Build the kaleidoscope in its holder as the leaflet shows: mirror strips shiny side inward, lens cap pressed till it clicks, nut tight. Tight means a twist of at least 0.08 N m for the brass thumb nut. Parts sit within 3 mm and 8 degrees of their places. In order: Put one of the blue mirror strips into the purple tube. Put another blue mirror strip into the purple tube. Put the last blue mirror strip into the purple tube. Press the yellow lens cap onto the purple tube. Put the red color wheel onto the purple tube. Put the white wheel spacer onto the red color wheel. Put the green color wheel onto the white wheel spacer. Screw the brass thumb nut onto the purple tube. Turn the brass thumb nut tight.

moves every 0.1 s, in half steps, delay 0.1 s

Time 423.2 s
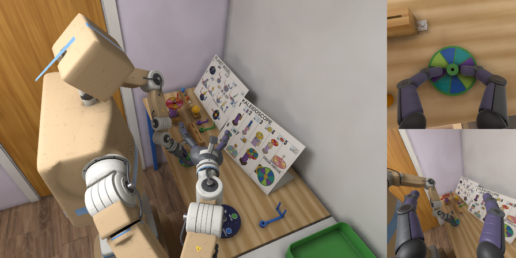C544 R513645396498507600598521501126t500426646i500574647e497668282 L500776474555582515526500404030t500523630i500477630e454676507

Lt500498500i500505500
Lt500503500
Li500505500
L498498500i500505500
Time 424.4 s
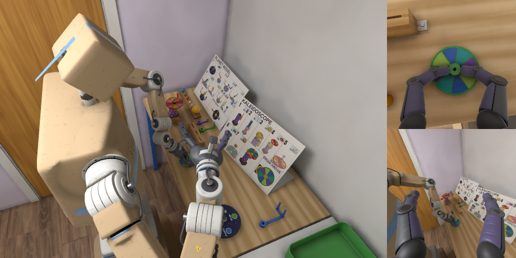C544 R513645396498507600598521501126t500426646i500574647e497668282 L500776474555582515527500404018t500523630i500489631e454676507

L498496500t500493497
L498490500t500492497i500512494
L498484500
L498478500i500512493
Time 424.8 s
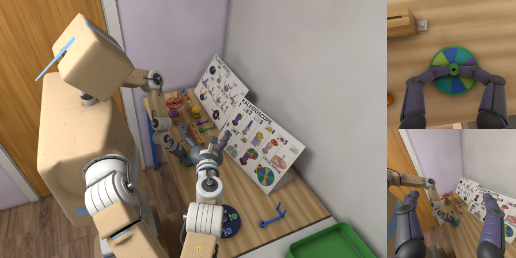C544 R513645396498507600598521501126t500426646i500574647e497668282 L500776474555582515527500404016t500521630i500488631e454676507

L498474500
L498470502
L498474502
L498482500
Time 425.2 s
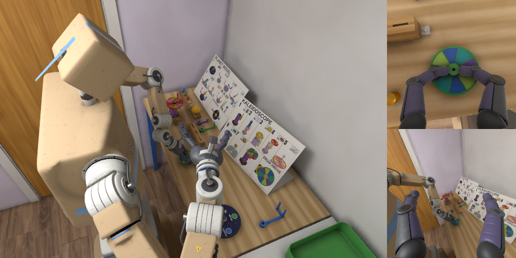C544 R513645396498507600598521501126t500426646i500574647e497668282 L500770474555582515526500404015t500521630i500488631e454673510

L498490500
L498494500
L498496500
hold
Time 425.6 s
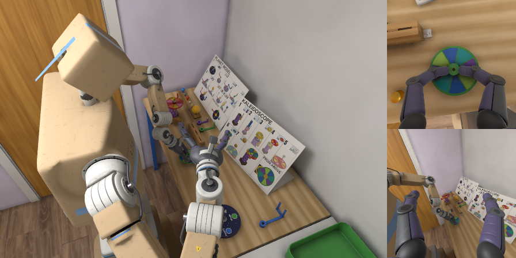C544 R513645396498507600598521501126t500426646i500574647e497668282 L500769474555582515527500404015t500521630i500488631e453672511

hold
L495472507500498500500
L493446516500496500500
L486420535500490500500
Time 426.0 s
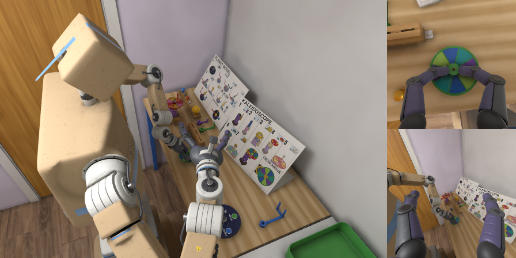C544 R513645396498507600598521501126t500426646i500574647e497668282 L499764476554582515528500404015t500520630i500488631e452670514

L481410554502484502500
L477406573502478502500
L473412586502476500500
L470420593504474499500
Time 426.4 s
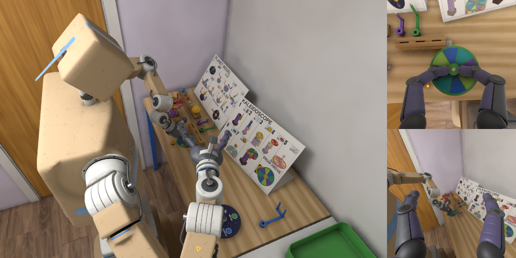C544 R512645396498507600598521501126t500426646i500574647e497668282 L496748487552583521538500407015t500520630i500488631e446666521

L469424599504472501500e481440532
L469430601505472503500e487416529
L468434603505472503500e477406531
L464440606504472501500e451422533
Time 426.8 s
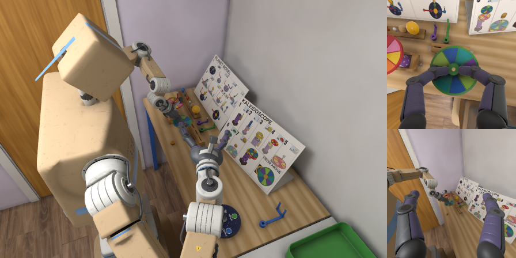C544 R513645397498507600598521501126t500426646i500574647e497668282 L489731509547582533556502417015t500520630i500488631e438649530

L462446606502472502500t500494498i500513492e429446533
L463452608502474502500
L463460608502478502500
L467474597502482502500
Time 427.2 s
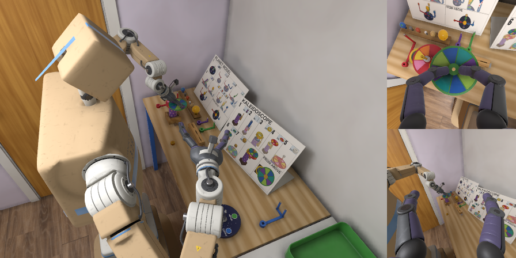C544 R512645397498507600598521501126t500426646i500574647e497668282 L483722529540582541568503427015t500521630i500489631e425641536

L474488580500486502500
L482502556
L488512533502496500500
L492510514
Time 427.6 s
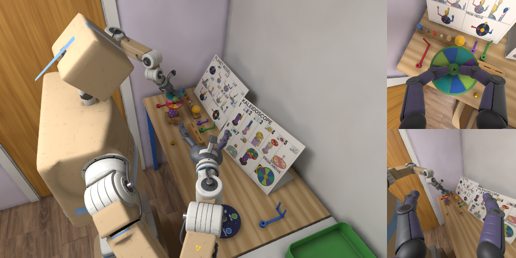C544 R512645397498507600598521501126t500426646i500574647e497668282 L478721544536582544574504433015t500521630i500489631e411641538

hold
hold
hold
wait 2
L499498494
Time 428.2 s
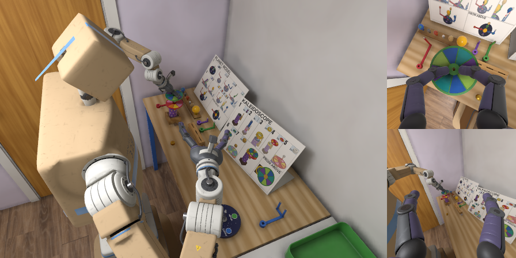C544 R512645397498507600598521501126t500426646i500574647e497668282 L478723545536582545574504433015t500521630i500489631e410642538

hold
hold
L498496498
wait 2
L498502500498500498500
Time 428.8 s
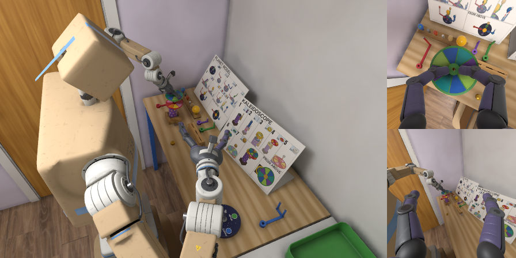C544 R512645397498507600598521501126t500426646i500574647e497668282 L478723545536582545574504433015t500521630i500489631e410642538

L496506501
L496506501
L498504498
L500504498
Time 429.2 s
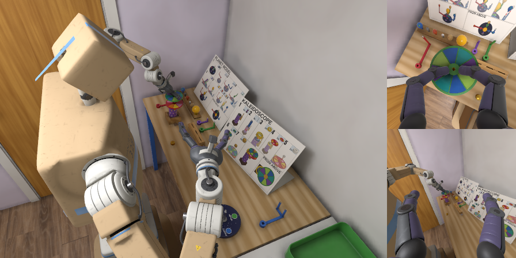C544 R512645397498507600598521501126t500426646i500574647e497668282 L477724545536582544574503433015t500521630i500489631e409642538

L498504498
L498504498
L498504498
hold
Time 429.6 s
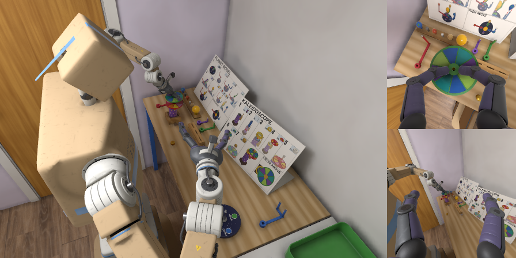C544 R512645397498507600598521501126t500426646i500574647e497668282 L477726545536582544574503433015t500521630i500489631e409643538

hold
hold
L498508498
L498518498
L498520498
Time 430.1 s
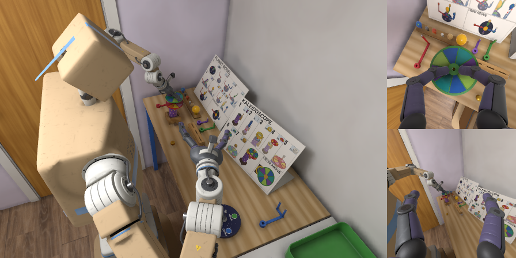C544 R512645397498507600598521501126t500426646i500574647e497668282 L477727545536582544574503433015t500521630i500489631e409643538

L498516498
hold
hold
hold
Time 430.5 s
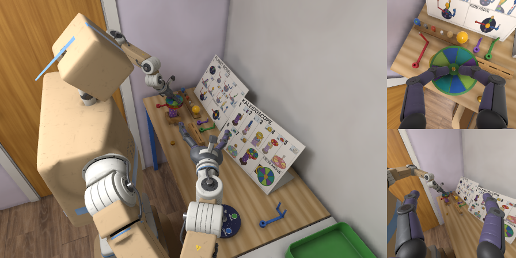C544 R512645397498507600598521501126t500426646i500574647e497668282 L477731545536582544574503433015t500521630i500489631e410645538

L498498498t500495499i500510494
Lt500498499i500504498
L498496498t500501500i500499500
Lt500503499i500497500
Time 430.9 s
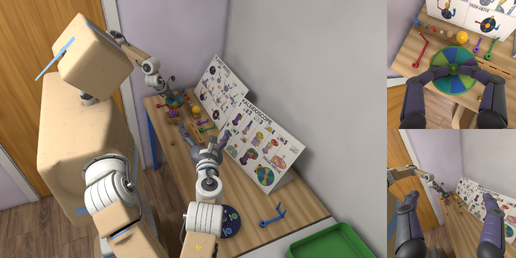C544 R512645397498507600598521501126t500426646i500574647e497668282 L477731545536582544574503433016t500521631i500488631e410645538

L500496498t500505500i500495500
Lt500512500i500483499
Lt500507500i500486499
Lt500501499i500490499
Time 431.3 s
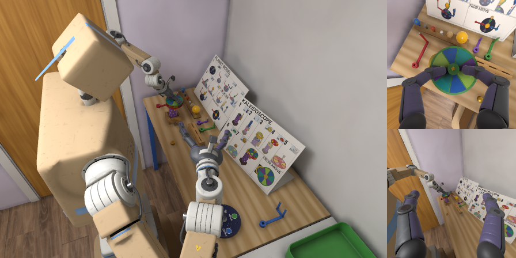C544 R512645397498507600598521501126t500426646i500574647e497668282 L478730545536582544574503433034t500530631i500479631e410645538

hold
L498494498t500497500
L498490498
L498482498
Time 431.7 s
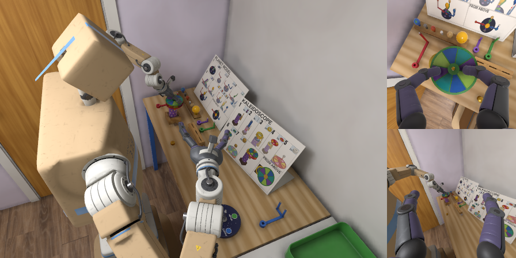C544 R512645397498507600598521501126t500426646i500574647e497668282 L477730545536582544574503433039t500528630i500473630e410645538

L501478496
L512472486498494500500
L525470469494484503500
L537482445489462506500
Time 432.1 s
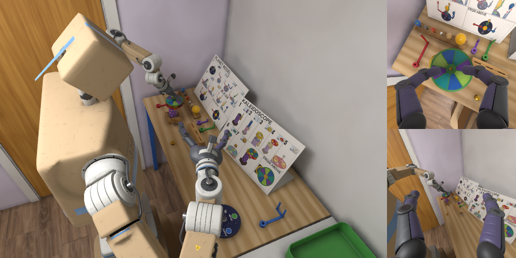C544 R512645397498507600598520500126t500426646i500574647e497668282 L479726543535583544576502435039t500528630i500473630e411643538

L543498423485440509500e686472448
L537514410481422509500e691460419
L524528410477410508500e658456408
L507544413472400505500e617484416
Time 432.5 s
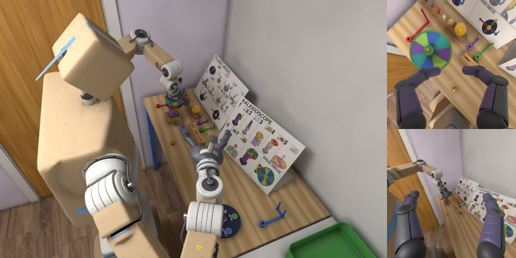C544 R513645397498507600598521500126t500426646i500574647e498668282 L486728528512589544596501472039t500528630i500473630e441638529

L496554421471398499500e568516447
L481568430470398493500
L475576440471398487500
L471586450474396482500
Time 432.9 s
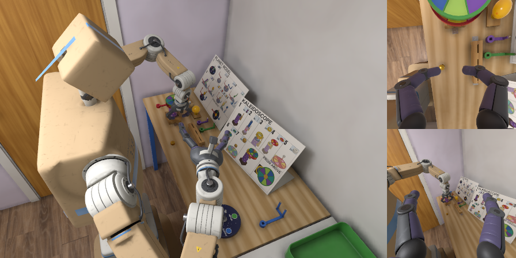C544 R513645396498507600598521501126t500426646i500574647e497668281 L484740511488596524591501542039t500528630i500473630e457640518

L466596457478396478500
L466600470484406477500
L472600479487416476500
L482584489493440481500
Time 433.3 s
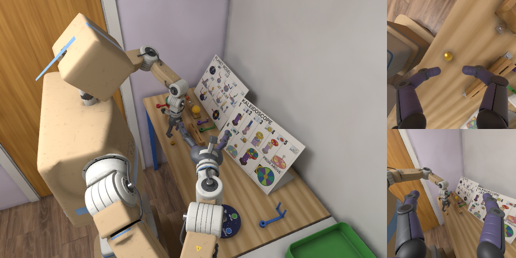C544 R512645397498507600598521501126t500426646i500574647e497668281 L478760503493600503542500591039t500528630i500473630e449655523

L489562496498468488500
L494536499501488494500
L498512500
L498500500500500498500
